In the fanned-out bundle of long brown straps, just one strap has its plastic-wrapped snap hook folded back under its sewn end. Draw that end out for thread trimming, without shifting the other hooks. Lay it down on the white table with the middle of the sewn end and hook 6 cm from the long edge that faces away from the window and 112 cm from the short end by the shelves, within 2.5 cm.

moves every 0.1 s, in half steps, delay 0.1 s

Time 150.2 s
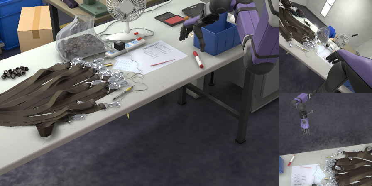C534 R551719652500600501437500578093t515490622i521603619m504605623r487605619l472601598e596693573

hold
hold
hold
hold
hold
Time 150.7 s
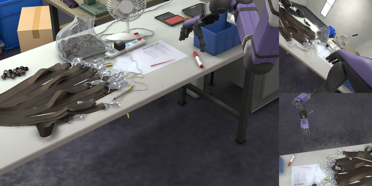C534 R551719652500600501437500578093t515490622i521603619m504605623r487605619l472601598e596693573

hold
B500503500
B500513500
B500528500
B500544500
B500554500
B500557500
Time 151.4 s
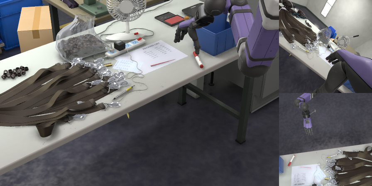C534 R543719647500600501437500578093t515490622i521603619m504605623r487605619l472601598e589693567

B500552500
B500542499
B500526499
hold
hold
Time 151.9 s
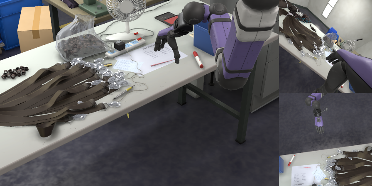C534 R524719631500600501437500578093t515490622i521603619m504605623r487605619l472601598e570693552

hold
hold
hold
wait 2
Ri499500500m500490501r500496501
Ri497500500m500468497r500473503l501488505
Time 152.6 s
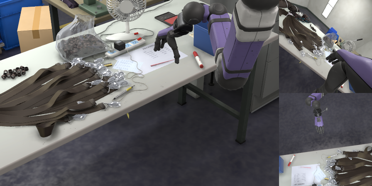C534 R525719632500600501437500578093t515490622i521603619m504605623r487605619l472601598e570693552

Ri495500500m501443480r501445490l504462505
Rm502447469r503438468l508441489
Ri497500500m501466472r504454457l509446470
Rr502480471l507469472
Rm501494492r501495489l504489480
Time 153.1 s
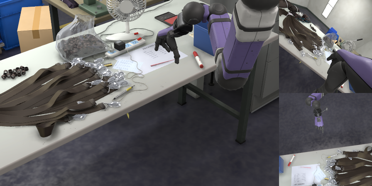C534 R525719631500600501437500578068t515490622i516603619m505542597r490538594l478544592e570693552

Rm501497494r500499497
R492500501t500507500i500494502r501499495l502499494
R468504505498502505500t500512500i500489503m500499497
R440506511495504510500t500512500i500489503r500499497
R414510515495508515500t500511500i500490502
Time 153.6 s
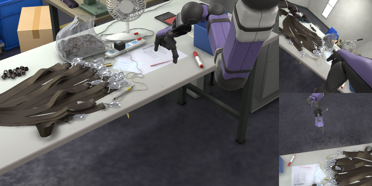C534 R522719632499600500438499578056t515496622i516598620m506537587r491532579l482533571e569693552

R398510519495508517500t500504500i500499500
R391512517493508517500t500517499i500485501m500499498r500499497l501499499
R393510521493510517500t500502500i500497501m500501500r500500499l500500501
R391510521493510517500t500501500i500498501m500500501l500500501
R390510520493510517500
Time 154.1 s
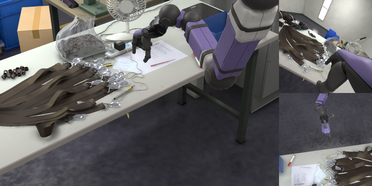C534 R497722636486599494443497582032t515513622i516583623m506536586r491531578l482532569e561692553

R390510520494508519500t500499500
R392510519494508519500
R394510518494510519500
R404508517495510517500
R426508513498506511500
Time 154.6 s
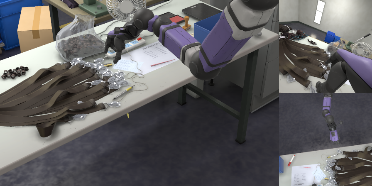C534 R469725641470595489450494587037t515509622i516587623m506536587r491532578l482532570e549686558

R455504510498504507500
R479502505
R494500500
hold
hold
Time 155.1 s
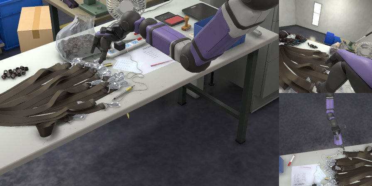C534 R458726643464593488454493588037t515509622i516587623m506536587r491532578l482532570e543682561

R500502500
R500510500e500510500
R500524500e500524500
R500538500e500538500
R500548500e500544500
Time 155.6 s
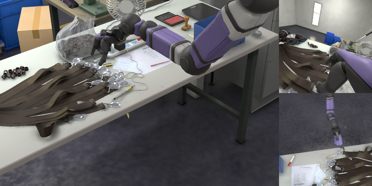C534 R458729643464593488454493588037t515509622i516587623m506536587r491532578l482532570e543684561

R500556500e500546500
R500552500e502546499
R500546500e502546499
R500544500e502546499
R500546500e502546499
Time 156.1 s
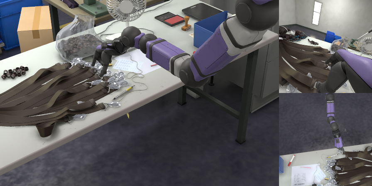C534 R458742643464593488454493588037t515509622i516587623m506536587r491532578l482532570e543696561

R500546500e500546500
R500546500e500546500
R500542500e502546499
R500544500e502546499
R500546500e500546500
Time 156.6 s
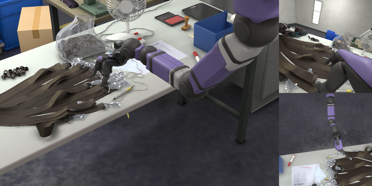C534 R458754643464593488454493588037t515509622i516587623m506536587r491532578l482532570e543708561

R500546500e500546500
R500536500e502546499
R500522500e500538500
R500510500
hold
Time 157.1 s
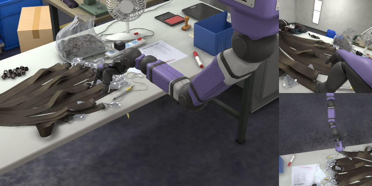C534 R458763643464593488454493588037t515509622i516587623m506536587r491532578l482532570e543719561

hold
hold
R498504501
R489520500
R480538498
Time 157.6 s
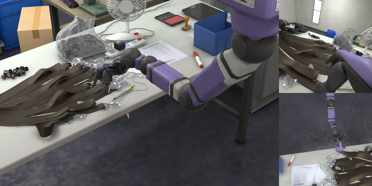C534 R458763643464593488454493588037t515509622i516587623m506536587r491532578l482532570e543719561

R471556497
R470562500
R475554500501500502500
R487542500
R496534499
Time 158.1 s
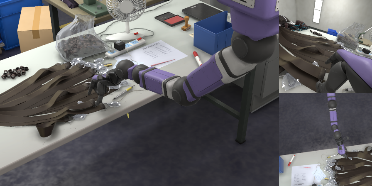C534 R451776643463592488453493588037t515509622i516587623m506536587r491532578l482532570e538716563

R499528498
R500516500
hold
hold
hold
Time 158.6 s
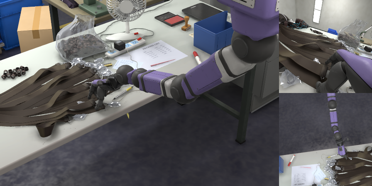C534 R451781643463592488453493588037t515509622i516587623m506536587r491532578l482532570e537714565

R499504498
R500508500
hold
hold
Rt498501500
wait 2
R501502496t497501500
R501498496t498504500i499495500
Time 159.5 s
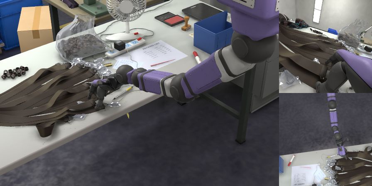C534 R451781643463592488453493588038t516508622i516587623m506536587r491532578l482532570e536713565

Rt499511500i499487500
R500498500
Ri500487500
Rt500504500i500489500
Rt500494500i500498500m500500499
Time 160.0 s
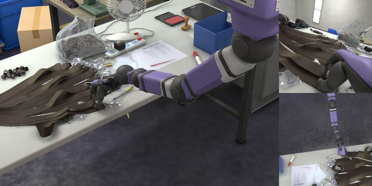C534 R451781643463592488454493588022t515518622i515574623m506536587r491532578l482532570e537714565

Rt501502499i502493499m500499497r500499497l501500498
Rt501511498i502487498m500498496r500499496l502499496
R500498500t501516497i502486497m500498496r500499496
R500484500t501518496i502483496m500498496r500499496l502499496
R497468499t501519496i502481496m500498496r500499496l502499496
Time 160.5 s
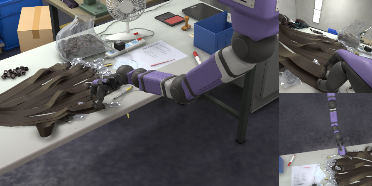C534 R451781643463592488454493588021t515516622i515569623m506534584r491531575l483531567e537714564

R491456493m500498496r500499496
R483454487m500499496r500499496l501499496
R482462485t502519496i503480496m500499496r500499496
R488474489t502520496m500499496r500499496l500500497
R494486494m500499496r500499496
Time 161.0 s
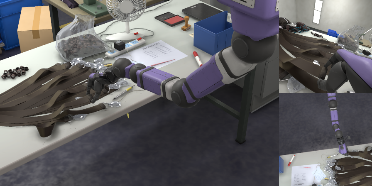C534 R448771640463592488454493588019t515517622i515569623m506532578r492529570l484530561e537716562

hold
Rt502521495i503479495m500500497r500500496l500501498
hold
hold
Rm500501498r500500497
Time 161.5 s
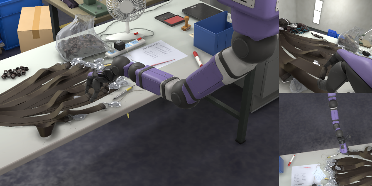C534 R447770640463592488454493588019t515516622i515569623m507532573r492528566l483531557e537717561

R499500498500502500500
R497502484500510500500
R494502464497518499500m500500498
R491506439497528499500
R488504430497534499500
R487506422497538499500
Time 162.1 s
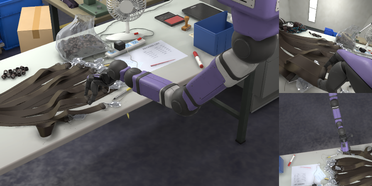C534 R446770634463592492464494593019t515516622i515569623m507533570r492528565l483531557e537721553

R487504422499540498500
R489506419499540498500
R489508419497538499500
R489512427497534499500
R487520439499528498500
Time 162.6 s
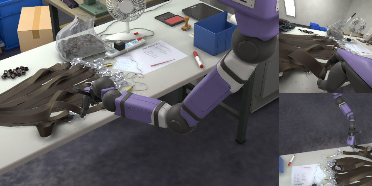C534 R443771614461592502497496600019t515516622i515569623m507532570r492528565l483531557e531724537

R483532453499518498500
R481540464499508498500
R479538476
R472530482
R464516487
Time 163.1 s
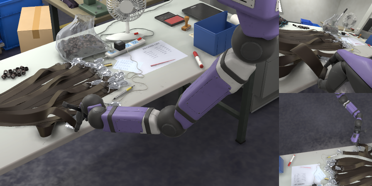C534 R439779602463593507511497599019t515516622i515569623m507532570r492528565l483531557e524722532

R459506493
R458500494
R458500494
R459500493
R466500495
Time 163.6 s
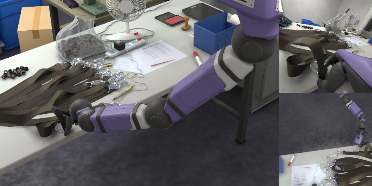C534 R429781600463593507511497599019t515516622i515569623m507532570r492528565l483531557e514714533

R478500497
R493500498
hold
hold
hold
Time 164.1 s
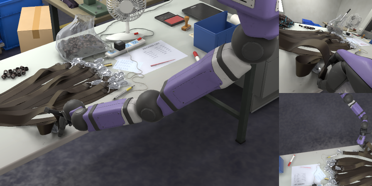C534 R424781599463593507511497599019t515516622i515569623m507532570r492528565l483531557e509709534

Rt501515497i502488498m500500503r500501502l500500502
Rt500503499i500504500m500501506r500499505l500500508
Rt500495500i500515500m500503514r500501509l500501512
Rt500493500i500516500m500502509l500501510
Rt500492500i500513499r499502504
Rt500496500i500505500m500501503r499501503l500501503
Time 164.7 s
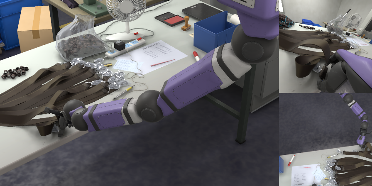C534 R424781599463593507511497599030t515513622i515581623m507534581r492529574l482531566e509709534

Rt500499500m499502505l500501502
R500498500t500497500i500502500r500501502l500501502
R508482499l500501502
R521466499500498500500t500496500i500503499r500501501
R535456498500490500500t500492500i500507499
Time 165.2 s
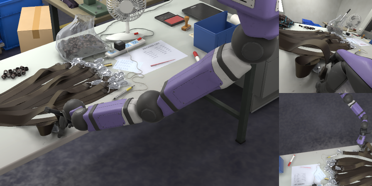C534 R425780599463593507511497599039t515508622i515588622m506536586r491531578l482532570e510710533

R547452500498482501500
R556450503496476499500
R559450505496472499500
R548458504498474501500
R535470503498480501500
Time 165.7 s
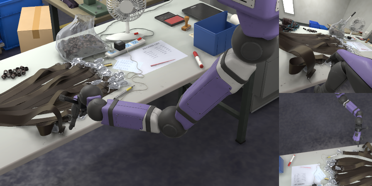C534 R437768599463593499495499600050t515500622i515594621m506537586r491532578l482533570e527723532

R517484500
hold
hold
hold
hold
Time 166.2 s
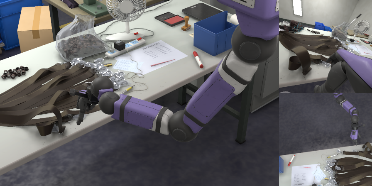C534 R441764599463593495486500599051t515500622i515594621m506537586r491532578l482533570e533727532

hold
hold
hold
hold
hold
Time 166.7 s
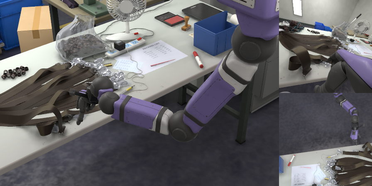C534 R441764599463593495486500599051t515500622i515594621m506537586r491532578l482533570e533727532

hold
hold
hold
hold
hold
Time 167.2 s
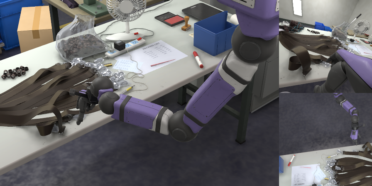C534 R441764599463593495486500599051t515500622i515594621m506537586r491532578l482533570e533727532

done
